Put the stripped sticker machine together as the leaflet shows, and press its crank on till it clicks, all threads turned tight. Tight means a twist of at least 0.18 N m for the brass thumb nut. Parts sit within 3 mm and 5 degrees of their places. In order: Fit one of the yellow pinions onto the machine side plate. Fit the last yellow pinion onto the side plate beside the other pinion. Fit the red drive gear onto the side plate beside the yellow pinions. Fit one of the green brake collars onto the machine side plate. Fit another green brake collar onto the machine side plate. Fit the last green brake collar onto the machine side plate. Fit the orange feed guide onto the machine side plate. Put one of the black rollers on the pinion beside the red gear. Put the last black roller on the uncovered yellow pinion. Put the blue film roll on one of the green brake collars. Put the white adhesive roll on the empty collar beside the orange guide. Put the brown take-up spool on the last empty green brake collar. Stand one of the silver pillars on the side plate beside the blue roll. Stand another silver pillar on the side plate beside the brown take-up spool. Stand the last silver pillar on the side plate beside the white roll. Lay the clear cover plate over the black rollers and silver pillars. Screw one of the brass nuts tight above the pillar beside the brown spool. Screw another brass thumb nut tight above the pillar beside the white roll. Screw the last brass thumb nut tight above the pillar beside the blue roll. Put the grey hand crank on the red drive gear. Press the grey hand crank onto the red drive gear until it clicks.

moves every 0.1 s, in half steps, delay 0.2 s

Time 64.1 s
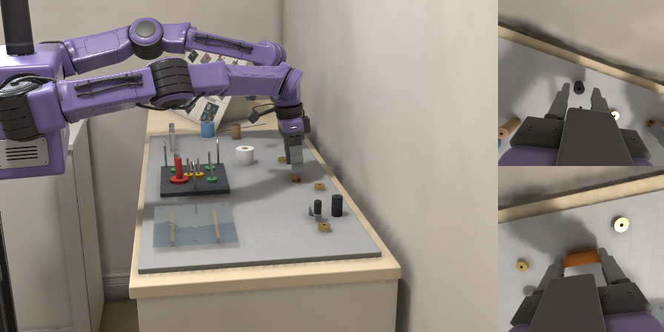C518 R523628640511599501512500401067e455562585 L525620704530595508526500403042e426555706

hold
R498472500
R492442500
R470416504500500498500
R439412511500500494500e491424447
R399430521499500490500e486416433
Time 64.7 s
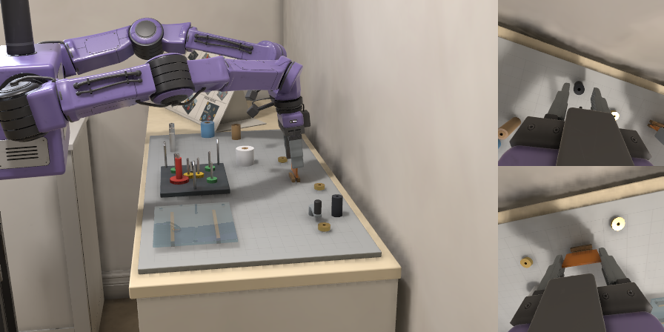C518 R523624640511599501512500401067e455560584 L526620704529595508526500403042e426555706

R366452525499500488500e477414435
R344472530499500488500e469414448
R338478531499500486500e464418466
R336480531499500486500e461424486
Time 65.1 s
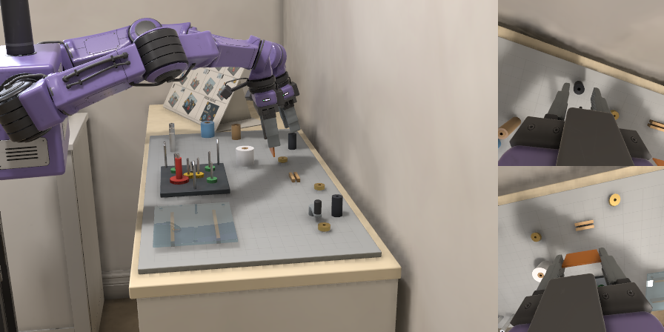C518 R506611643517598501512499401067e452546574 L525620704529595508526500403042e426556706

R338482531497500486500e456428504
R342490530497500486500e453432518
R352500528499500488500e454440532
R383522522499500490500e468460536 L500498500
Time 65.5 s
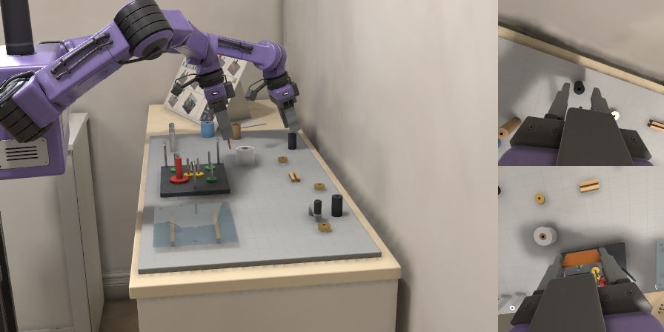C518 R478608648527596500512497401067e446532570 L525620704529595508526500403042e426556706

R419544516e484484537
R456560508e500506532
R480560503500500500500e509516524
R492542502
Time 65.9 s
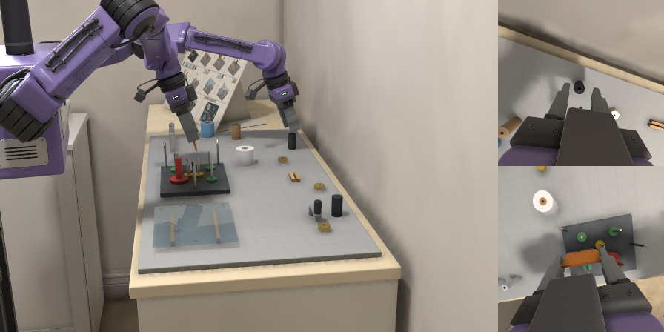C518 R459612652532595499511495401067e439524575 L525620704530595508526500403042e426555706

hold
hold
hold
hold
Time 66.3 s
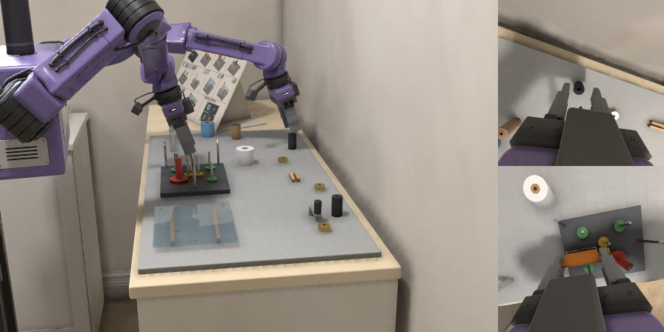C518 R457618652532595499511495401067e440526579 L525620704530595508526500403042e426555706

hold
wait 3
R500512498 L502520504
R502522498500502500500 L504540506
R502526498 L504554506
